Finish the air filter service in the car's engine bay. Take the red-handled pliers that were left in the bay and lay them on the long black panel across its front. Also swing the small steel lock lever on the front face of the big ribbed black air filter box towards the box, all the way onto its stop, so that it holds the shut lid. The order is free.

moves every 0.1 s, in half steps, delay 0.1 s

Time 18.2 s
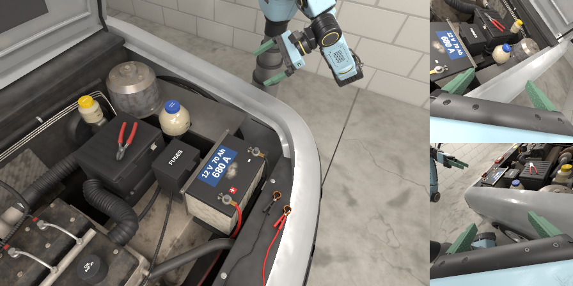C551 R471619542516554417401504484110e493639635 L536630431420560500478471593110e625651456

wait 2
L497500499502498499500
L494502496506496499500
L489502494509492500500e485508496
L485504491512488501500e476512496
L480504489516486501500e472512491
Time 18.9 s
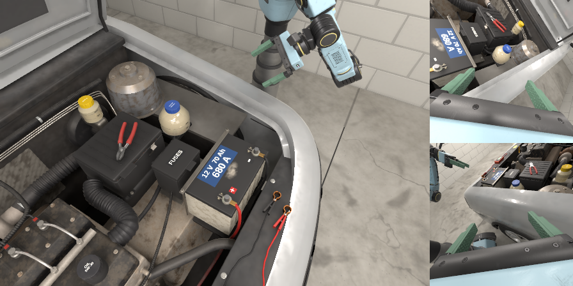C551 R471619542516554417401504484110e493639635 L535630430420560500474466590110e624652455

L475504487520482500500e468510488
L471502485522480499500e463510486
L466504483524476500500e458510484
L461504482529474500500e454512481
L456500480531470501500e449510479
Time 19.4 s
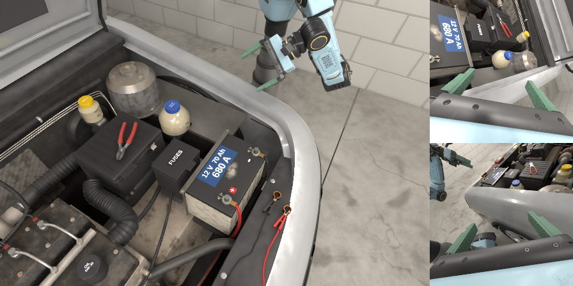C551 R471619542516554417401504484110e493639635 L527631426420560497459449575110e615655452

L453496480531468501500e444506479
L450496481531468501500e440504479
L432498491527480501500e435502479
L414502508517498503500e431498479
L404504520508510503500e432494481
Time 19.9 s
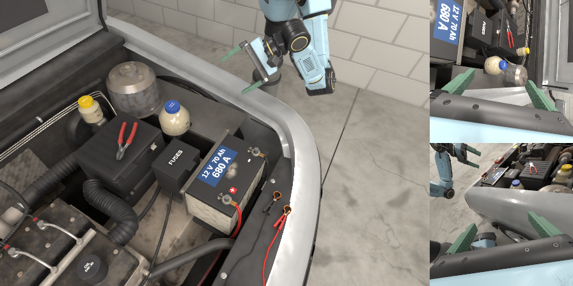C551 R471619542516554417401504484110e493639635 L511631422420560495445431548110e599656446

L400504526505514502500e429492480
L398502531503514501500e427486480
L397502534500514500500e428482482
L400500537497514497500e430476481
L403502538494512496500e433472482
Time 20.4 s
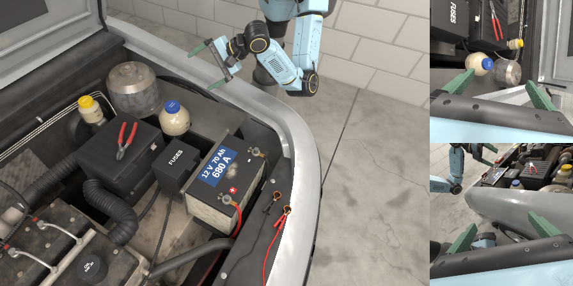C551 R471619542516554417401504484110e493639635 L484632430420560507451429551110e580653440

L407504536489510496500e435468483
L412504533487510495500e438464484
L417504529484508494500e440460483
L422506522481506493500e445456485
L428506515480504494500e450452486
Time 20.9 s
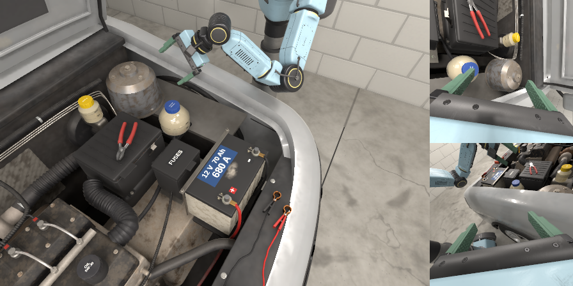C551 R471619542516554417401504484110e493639635 L460633438425566506451439562110e562644436

L435506507478502495500e454452486
L445506499475500494500e459452488
L449504488475498494500e462448489
L455502479473498495500e468448488
L463502471473496495500e473450488
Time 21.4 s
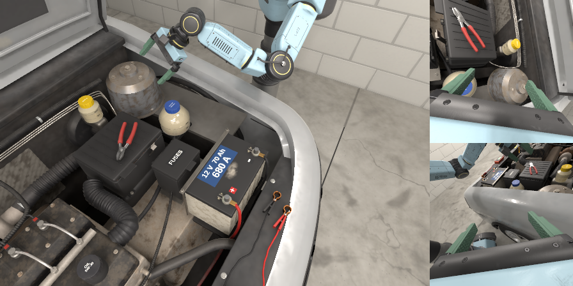C551 R471619542516554417401504484110e493639635 L444634438429570491448457573110e549630432

L468498464473494495500e478452490
L474494457474494496500e481452491
L478492453474494496500e486458493
L483490448475492498500e488458492
L487488447475492498500e490460493
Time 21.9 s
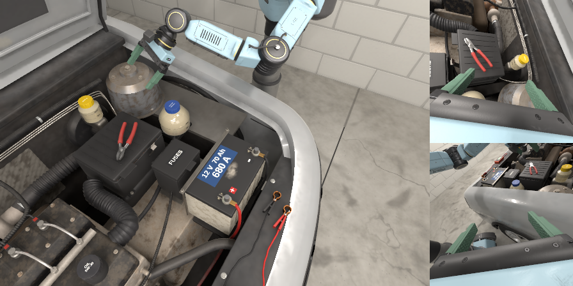C551 R471619542516554417401504484110e493639635 L436633427434569470442478578110e543617430

L491486447478492499500e493466494
L494484452481492498500e494468496
L497484455484492499500e494470496
L499484459484494499500e498476496
L501486464487496500500e500480496
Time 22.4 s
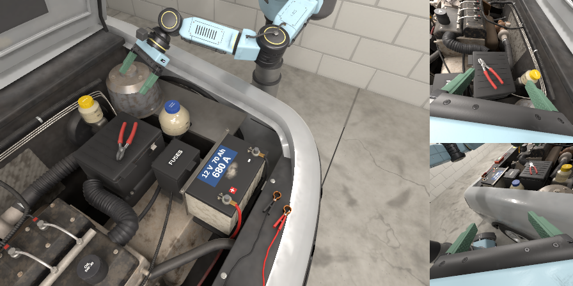C551 R471619542516554417401505484110e493639635 L434629413438562453436494576110e541608428

L502488471489496501500e503486497
L501490478493496499500e497486499
L500494487496498500500
hold
hold
